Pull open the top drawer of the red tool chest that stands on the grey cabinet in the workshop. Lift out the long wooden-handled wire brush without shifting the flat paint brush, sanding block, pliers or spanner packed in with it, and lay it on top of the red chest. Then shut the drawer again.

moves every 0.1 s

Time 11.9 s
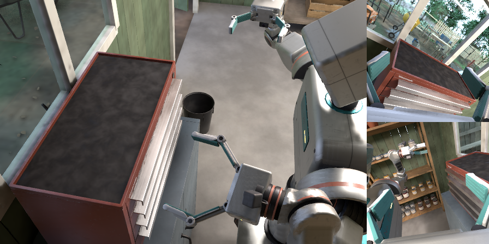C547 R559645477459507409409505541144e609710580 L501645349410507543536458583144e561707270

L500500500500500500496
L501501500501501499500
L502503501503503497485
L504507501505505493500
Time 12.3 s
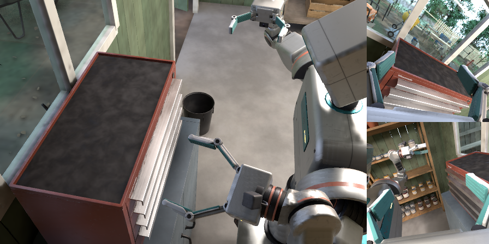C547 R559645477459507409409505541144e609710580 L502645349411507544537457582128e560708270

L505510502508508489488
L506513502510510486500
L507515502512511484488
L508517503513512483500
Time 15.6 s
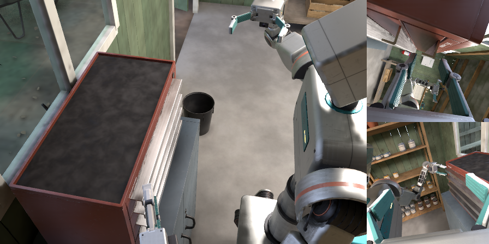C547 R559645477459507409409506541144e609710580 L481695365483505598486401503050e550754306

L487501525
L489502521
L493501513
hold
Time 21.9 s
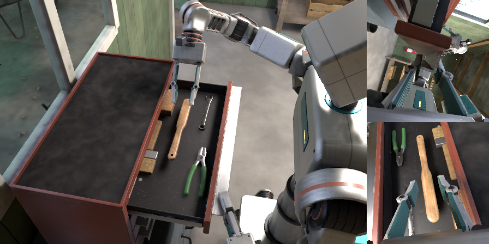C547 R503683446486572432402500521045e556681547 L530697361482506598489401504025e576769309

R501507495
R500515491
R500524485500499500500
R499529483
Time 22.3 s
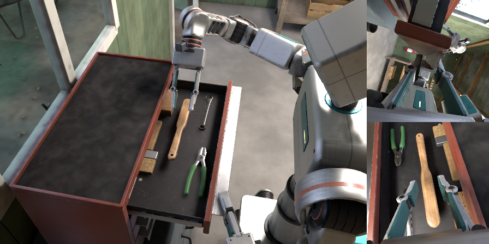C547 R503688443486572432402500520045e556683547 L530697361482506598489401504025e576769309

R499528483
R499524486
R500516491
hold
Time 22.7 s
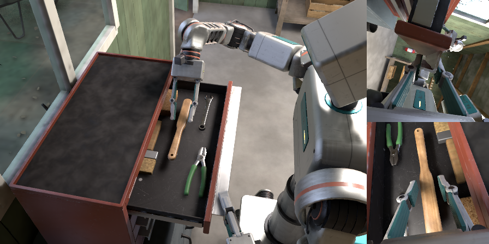C547 R502695439486572432402500520045e554687545 L530697361482506598489401504025e576769309

hold
R501500500500500500465
hold
hold
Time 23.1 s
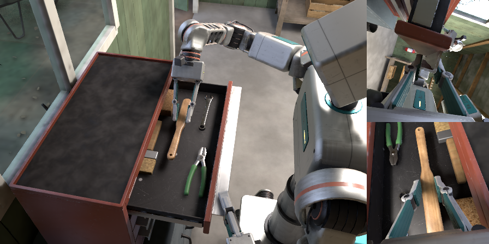C547 R503696439486572432402500520029e554688545 L530697361482506598489401504025e576769309

hold
R501498500
R501492500
R501483500
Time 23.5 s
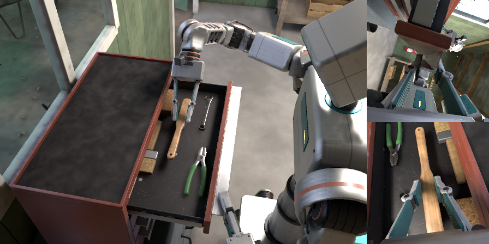C547 R502695439486572432402500520029e554688545 L530697361482506598489401504025e576769309

R501470500
R501458500
R501448500
R499443500
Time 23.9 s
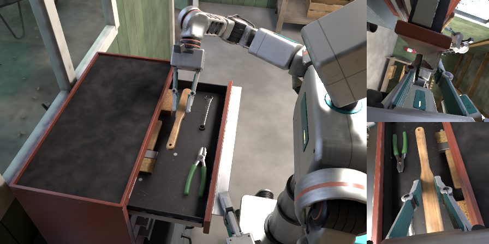C547 R502685439486572432402500520029e553680543 L530697361482506598489401505025e576769309

R492442501
R481447504
R466462507
R452480510
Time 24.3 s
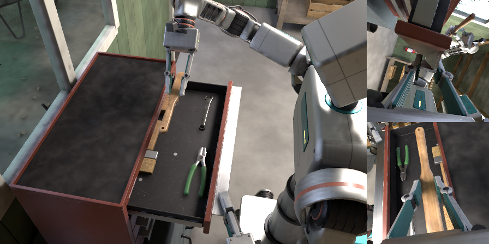C547 R496667440487572432402501519029e552668537 L530697361482506598489401505025e576769309

R442496512
R439504513
R443507512
R450507511
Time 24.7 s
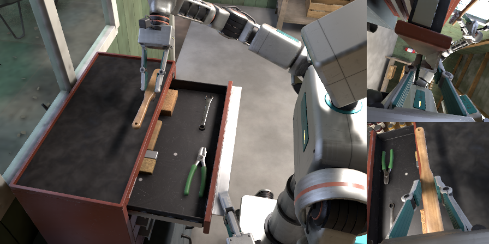C547 R477668444488572432402501519029e548664527 L530697361482506598489401505025e576769309

R461505509
R472504507
R483502504
hold
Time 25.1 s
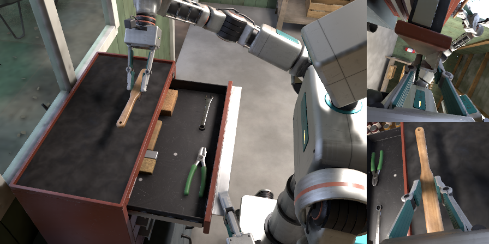C547 R468669446487572432402501520029e546662519 L530697361482506598489401505025e576769309

R498500500
hold
hold
hold
R501505500
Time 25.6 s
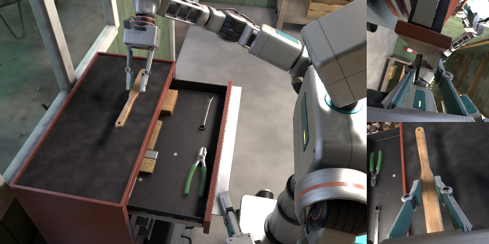C547 R468669446486572432402500520029e546662518 L530697361482506598489401505025e576769309

R501511500
R501516500
R501516501
R501511500
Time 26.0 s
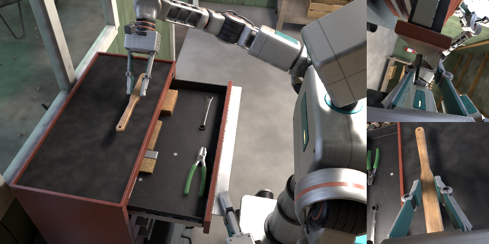C547 R468673446486572432402500520029e545665520 L530697361482506598489401505025e576769309

R502506500500500500527
hold
hold
hold
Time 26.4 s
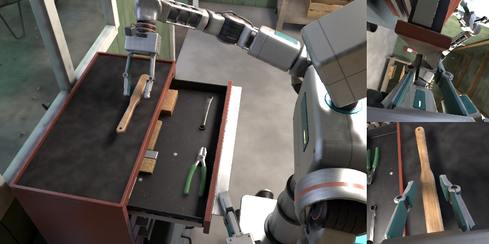C547 R468675446486572432402500520057e545666521 L530697361482506598489401505025e576769309

hold
hold
R500498500 L499496499
R501491501 L492496500
R501480502 L482497502
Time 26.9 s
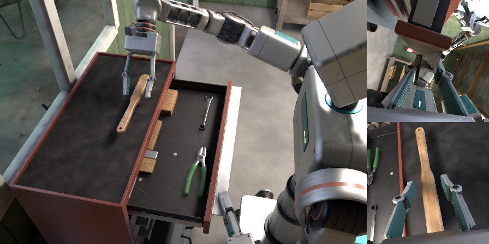C547 R468674446486572432402500520057e545666521 L530697361482506598489401504025e576769309

R504467506 L466497506
R507457509 L452497508
R515454513 L441497511e467487500
R524456517 L435497512e463485502
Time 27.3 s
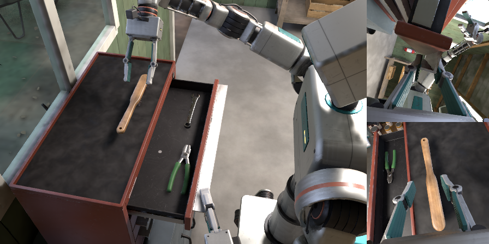C547 R471661449486572432402500520057e547658518 L516697364483506598489401504025e570766308

R531463521e514487523 L431497513e460483503
R535470522500500500540 L430498513e460481503
R532478519500500500540 L431498513e461481505
R525484515500500500540 L435498512e463481506
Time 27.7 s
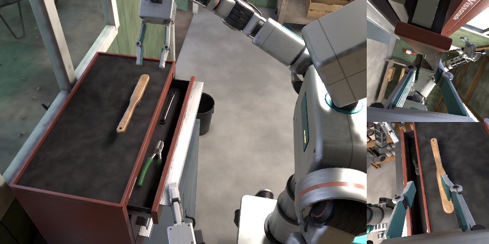C547 R481652455485572432402499520064e552655526 L495697368484506598490401504025e558761308

R516490509500499500540 L445498510e468483507
R508495504500499499536 L455498508
L467498506
L475498504
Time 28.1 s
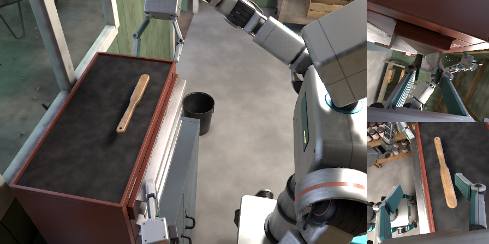C547 R484650457486572432402500520110e554654529 L482697370484506598490401504025e549756310

L485498502
R501500500 L494498500502499496530
hold
L500498499501499496500
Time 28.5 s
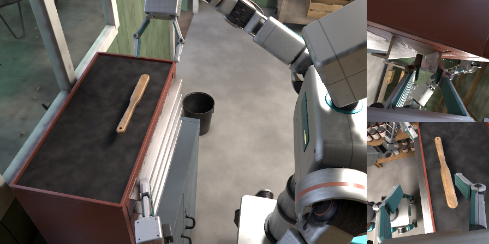C547 R484650457487572432402500520110e554654529 L478697371483505598489401504030e547754310

hold
hold
hold
L501501499
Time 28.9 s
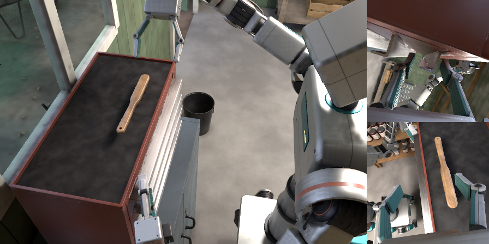C547 R484650457487572432402500520110e554654529 L478696371482505598486401503056e547754310

L505499493
L511498485
L520496473
L527495463
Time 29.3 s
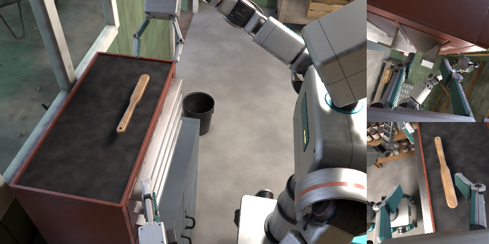C547 R484650457487572432402500520110e554654529 L481696367482505598486401503056e549754308

L532494457e522500478
L532494457500500500540e521500479
L527494464500500500540
L520496473500501500540
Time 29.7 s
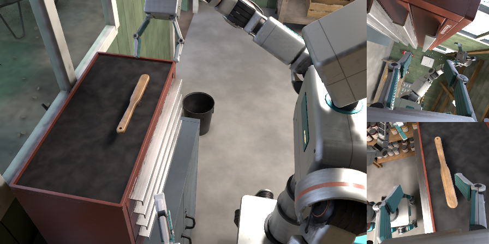C547 R484650457487572432402500520110e554654529 L491694353481505598486401503084e556755301

L512497484500501500539
hold
hold
hold
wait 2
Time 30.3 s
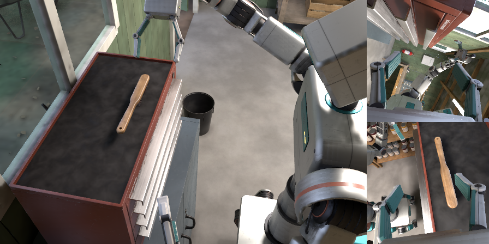C547 R484650457487572432402500520110e554654529 L494693350482505598486401503110e558754299

hold
hold
hold
R499501500
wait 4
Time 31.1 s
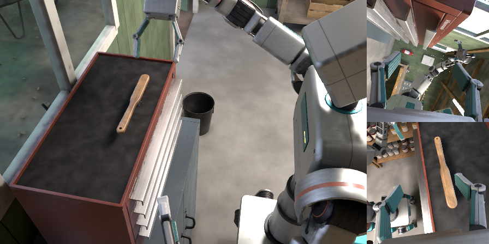C547 R483650457487572432402500520110e553654529 L493693350482505598486401503110e558754299

hold
hold
hold
hold
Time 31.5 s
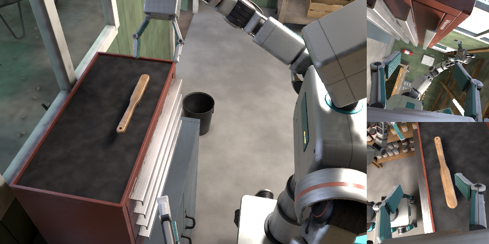C547 R483650457487572432402500520110e553654529 L493693350482505598486401503110e558754299

hold
hold
hold
hold
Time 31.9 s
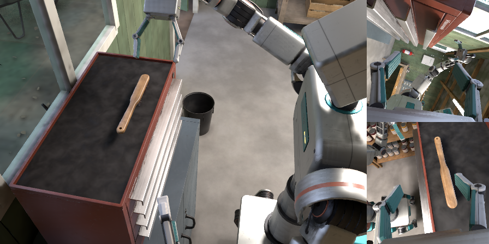C547 R483650457487572432402500520110e553654529 L493693350482505598486401503110e558754299

done
